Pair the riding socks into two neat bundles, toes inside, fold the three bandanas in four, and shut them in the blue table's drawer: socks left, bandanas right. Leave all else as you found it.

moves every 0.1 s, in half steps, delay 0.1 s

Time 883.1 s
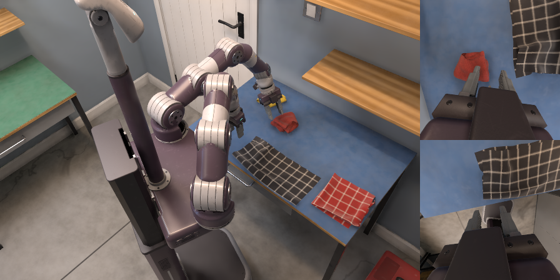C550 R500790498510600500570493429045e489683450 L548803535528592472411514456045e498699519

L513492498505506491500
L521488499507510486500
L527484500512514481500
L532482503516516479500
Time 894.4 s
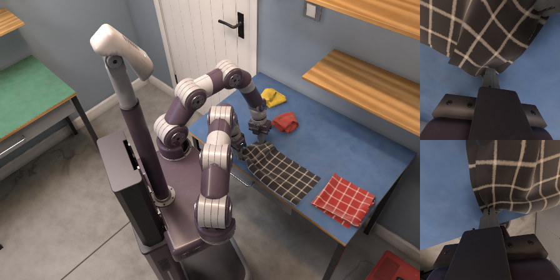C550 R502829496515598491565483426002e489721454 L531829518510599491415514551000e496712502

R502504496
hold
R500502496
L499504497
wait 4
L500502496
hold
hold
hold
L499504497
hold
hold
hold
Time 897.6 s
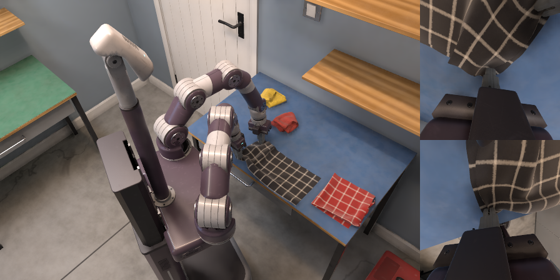C550 R502829496515598490565483426002e489721455 L531829518510599491415514551000e496712502

hold
L499504497
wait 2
R499502497502500501507 L499504497499502502508
R498502499504500502512 L496504500501502503512
R497502501504500502500 L493504501503500504500
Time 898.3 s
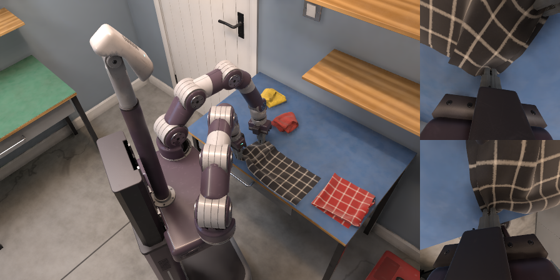C550 R502829495514599492565484425014e489720454 L531828518510599491415513552011e496712502

R495502504503500504506 L490504502503500504507
R495502504503500504500 L490504502
R495502504505500503507 L490504502502500505506
R494502503505500503500 L490504502
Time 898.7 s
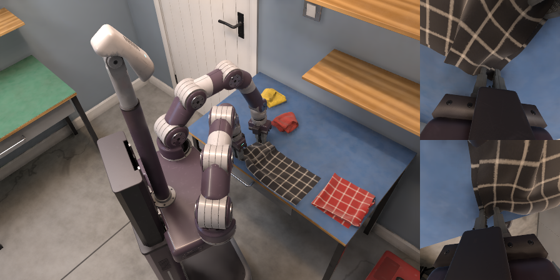C550 R502829496512599494565488425026e489720454 L530828518507599493415510551023e496712502

R494502503504500505507 L490504502503500504507
L488504501503500504500
R496502503504500502506 L491504500502500505506
R495500504505500503500 L491502500
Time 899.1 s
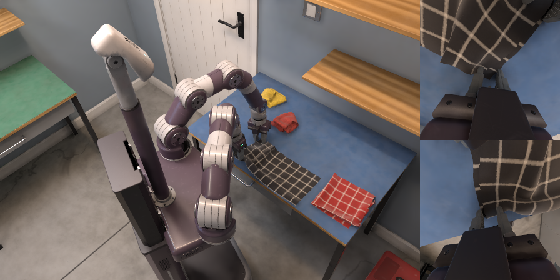C550 R501829497510599496565490425037e490719454 L529829519505600494414507551035e496712502

R493502505505500503500 L492502503503500504500
hold
hold
hold
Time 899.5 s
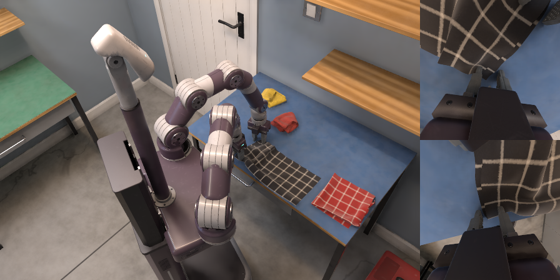C550 R501829497508600498565493425037e490719453 L528829519503600495414505551035e497712502

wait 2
R497496501 L496492498
R498492499 L496482498500500500503
R498490499 L500474500
R499490497 L500474496500502500506
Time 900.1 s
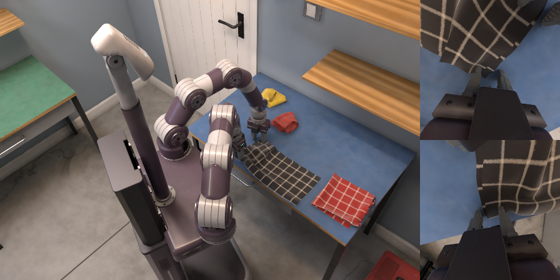C550 R501828498509600498566493425038e490718453 L528827520503600495414505551038e496710502

R500492496503500504500 L506478488501506503500
R502496496506500505500 L512488481501512503504
R504498497506500505500 L513496480501512503500
R504498497504500505500 L509500482501510503500
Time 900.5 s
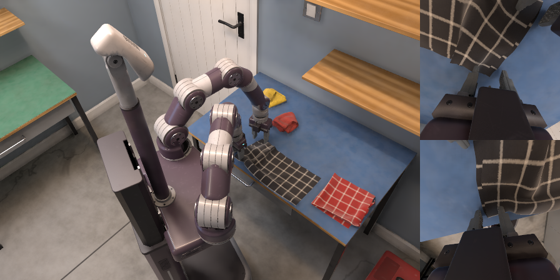C550 R501827497505600501566497425038e491716452 L530823517501600495418503557048e497708499

R501502498 L506510489
R498504499 L502518496
R498504499 L498520499
R499502497 L498516499500500500500
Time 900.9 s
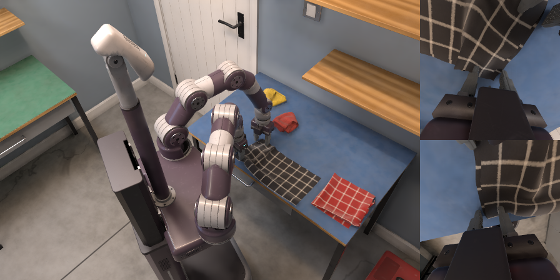C550 R501828498504600502566499425038e492717452 L531826516500600496419503559048e498710499

hold
hold
hold
hold
L499500497
